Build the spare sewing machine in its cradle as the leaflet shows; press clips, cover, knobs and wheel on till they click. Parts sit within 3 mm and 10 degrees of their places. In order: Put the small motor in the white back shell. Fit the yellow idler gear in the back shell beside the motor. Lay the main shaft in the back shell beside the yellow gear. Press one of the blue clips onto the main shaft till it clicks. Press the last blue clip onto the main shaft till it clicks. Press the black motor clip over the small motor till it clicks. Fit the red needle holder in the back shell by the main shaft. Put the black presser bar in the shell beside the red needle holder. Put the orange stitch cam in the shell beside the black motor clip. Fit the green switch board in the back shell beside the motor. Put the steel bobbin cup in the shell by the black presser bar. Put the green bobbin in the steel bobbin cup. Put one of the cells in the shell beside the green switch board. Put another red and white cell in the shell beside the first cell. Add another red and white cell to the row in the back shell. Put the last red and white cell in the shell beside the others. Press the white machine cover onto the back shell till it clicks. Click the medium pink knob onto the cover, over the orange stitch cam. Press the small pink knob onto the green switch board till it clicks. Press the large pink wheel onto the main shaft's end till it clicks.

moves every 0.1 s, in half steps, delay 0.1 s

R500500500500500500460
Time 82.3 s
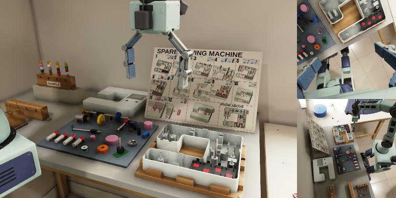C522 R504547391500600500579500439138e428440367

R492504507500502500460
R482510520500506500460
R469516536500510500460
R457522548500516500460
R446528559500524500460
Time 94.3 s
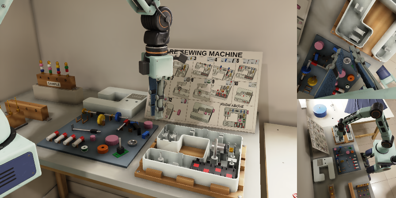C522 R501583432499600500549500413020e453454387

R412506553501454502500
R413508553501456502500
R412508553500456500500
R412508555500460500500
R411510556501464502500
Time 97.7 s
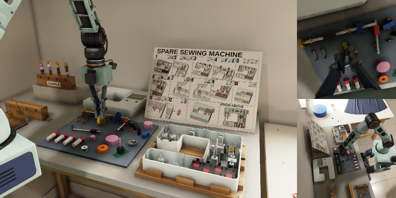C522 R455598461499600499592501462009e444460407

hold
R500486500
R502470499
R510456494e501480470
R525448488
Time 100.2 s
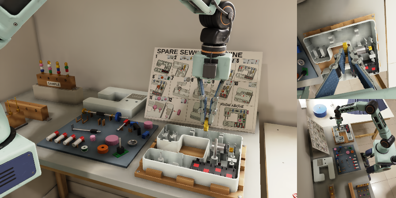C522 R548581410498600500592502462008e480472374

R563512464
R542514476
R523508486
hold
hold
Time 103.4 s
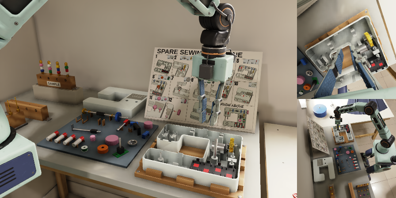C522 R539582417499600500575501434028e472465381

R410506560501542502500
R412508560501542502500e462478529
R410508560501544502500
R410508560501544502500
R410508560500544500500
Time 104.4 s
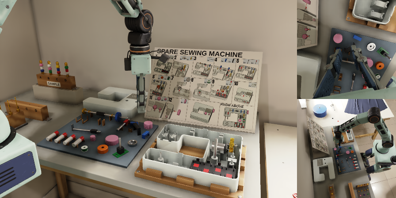C522 R486586453499600501498501400028e447456400

R412510560500536500500
R410510560501536502500
R410512560501532502500
R415514556500526500500
R420516552500522500500
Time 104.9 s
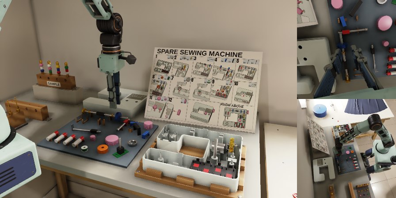C522 R462589469499600501467501406028e434458411

R438516543
R458516530501504502500
R480510515
hold
hold
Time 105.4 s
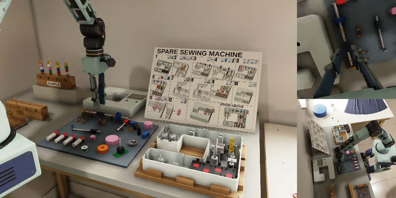C522 R452592476499600501462500408028e430461416

hold
hold
R500520500
R500538500
R500542500
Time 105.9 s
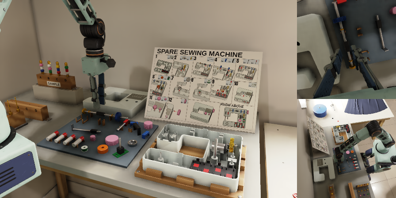C522 R452595476499600501462500408028e431463418

R500532500e512516513
R500520500
R502512499
R500506500
hold
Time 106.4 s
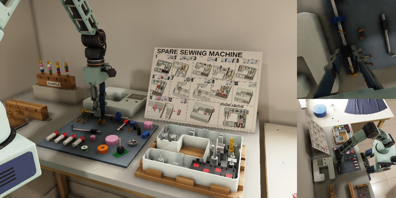C522 R452602476499600501462500408028e432465420

hold
R500500500500500500472
hold
hold
hold
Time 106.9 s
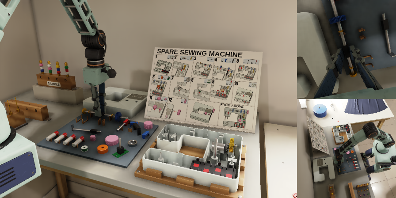C522 R452602476499600501462500408015e432465420

hold
hold
hold
hold
R500486500
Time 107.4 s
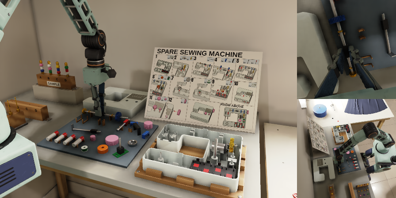C522 R452602476499600501462500408015e432466420

R502470499
R512454493
R524446486
R550450469
R572462455
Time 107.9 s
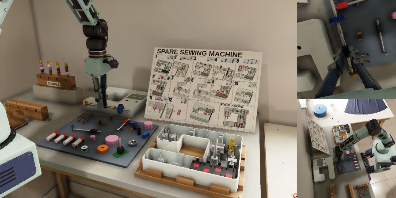C522 R460589471499600501462501408015e433459413

R585474450
R587482449
R589488448
R589488448
R588490447
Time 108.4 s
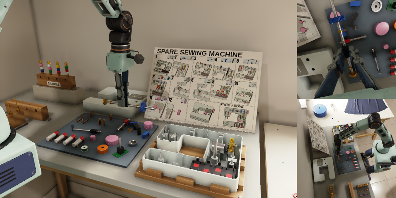C522 R482585458498600502462501408015e442457404

R588492447
R589496448499500498500
R587496449
R588498447
R588498447e547514477
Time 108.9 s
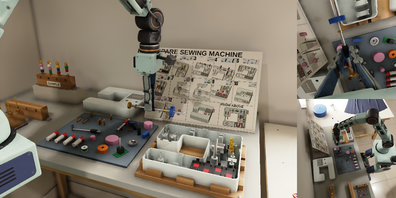C522 R506584443498600501462501407015e453459399

R590500446
R589500448
R589502448
R587502447
R585506448
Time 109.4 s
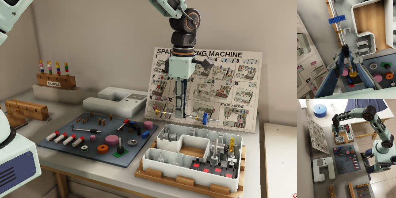C522 R531585429498600501462500407015e467466393

R576508454
R559510465
R543510474
R523508486
R507502497
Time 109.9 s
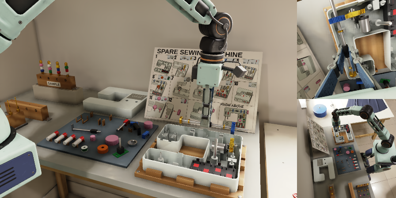C522 R545587420498600502462501408015e475473390

hold
hold
R502514499501502502500
R502530499502502506500
R502530499503500507500
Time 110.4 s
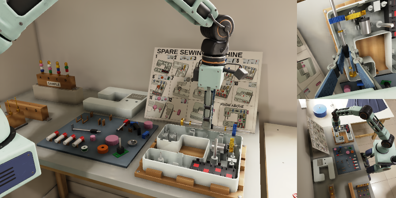C522 R545591420497600502461501408015e477475390

R500522500
R496512502501500502500
R494504502
R496502502498500496500
R498506501498500494500
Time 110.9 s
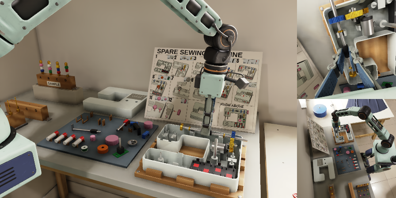C522 R545594420495600503461501408015e479477391

R501510502498500494500
R501510502498500494500
hold
hold
hold
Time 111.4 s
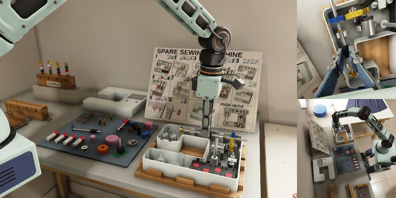C522 R545596420499600501461501408015e478477392

R500502500500500500510
R500502500500500500509
hold
hold
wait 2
R500482500
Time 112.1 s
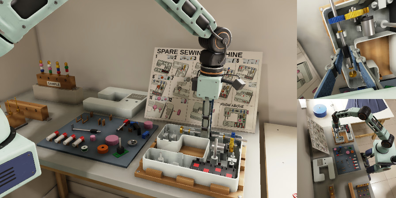C522 R545596420498600501461500408023e478477392

R500462500
R494440502
R481436506500502500500
R447458517500506500500
R415486530500510500518
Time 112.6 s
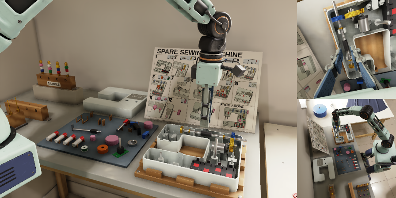C522 R542583421499600502460501408024e470468391

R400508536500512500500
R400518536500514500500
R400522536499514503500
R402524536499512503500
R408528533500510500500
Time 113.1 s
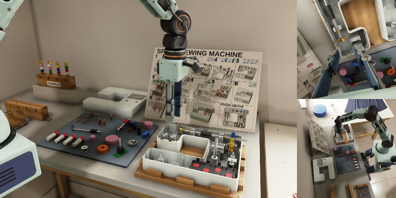C522 R512587432499600501449501414042e456459396

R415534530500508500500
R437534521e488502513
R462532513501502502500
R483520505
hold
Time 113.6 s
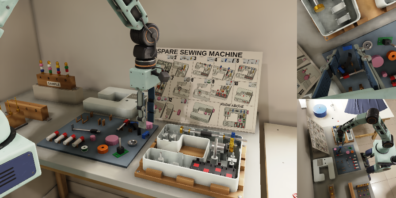C522 R498595437500600501445501417042e452459400

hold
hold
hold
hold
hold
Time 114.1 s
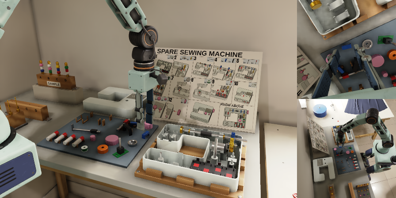C522 R497595437499600502445501417042e452459400

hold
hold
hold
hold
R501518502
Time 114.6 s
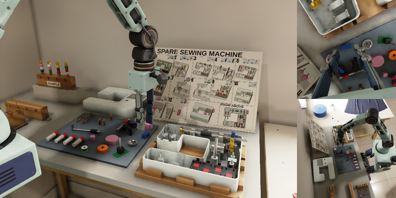C522 R497595437499600502445501417042e452459400

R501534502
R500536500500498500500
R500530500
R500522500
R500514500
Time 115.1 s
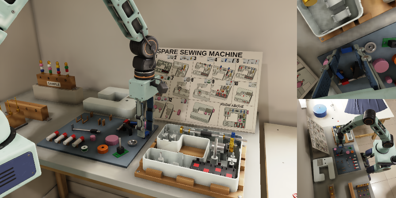C522 R497604437499600501446501416042e456463403

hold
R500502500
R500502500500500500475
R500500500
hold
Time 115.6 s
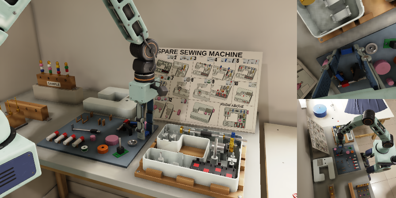C522 R497604437499600501446501416030e456464403

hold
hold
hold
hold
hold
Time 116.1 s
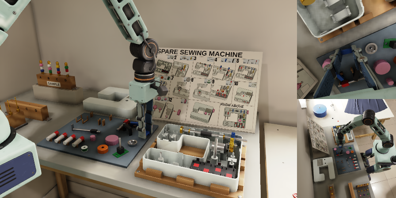C522 R497604437499600501446501416029e456464403

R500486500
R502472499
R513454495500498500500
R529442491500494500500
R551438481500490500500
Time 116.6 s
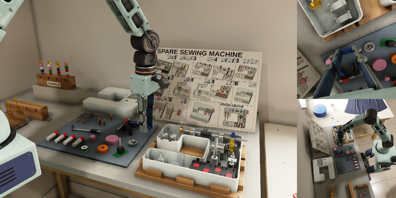C522 R502593436499600502448501414029e453459399

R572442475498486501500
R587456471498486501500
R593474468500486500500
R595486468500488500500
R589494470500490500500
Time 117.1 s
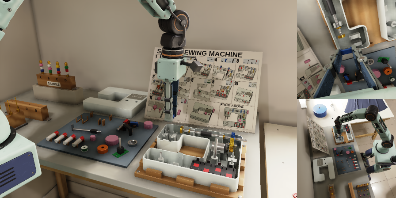C522 R523584428498600501459500409028e462462393

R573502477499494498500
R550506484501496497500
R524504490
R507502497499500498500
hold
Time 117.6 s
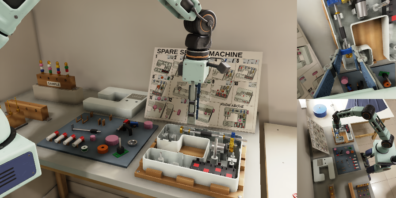C522 R535585424499600501462501408028e469467392

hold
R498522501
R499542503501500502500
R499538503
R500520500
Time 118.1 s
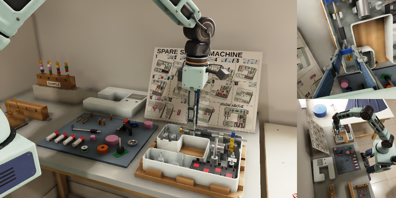C522 R535592425498600501462500408028e471470393

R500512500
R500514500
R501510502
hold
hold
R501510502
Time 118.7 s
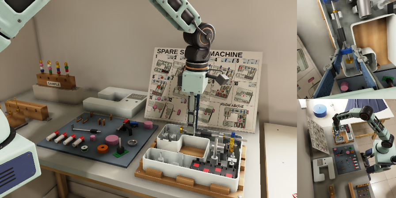C522 R535594424498600501462500408029e472471394

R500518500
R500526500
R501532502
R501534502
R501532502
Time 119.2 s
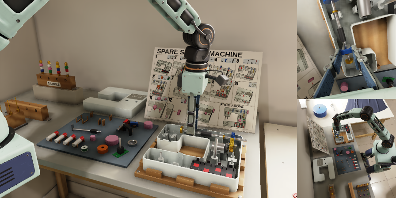C522 R535594424499600501462501408029e472471394

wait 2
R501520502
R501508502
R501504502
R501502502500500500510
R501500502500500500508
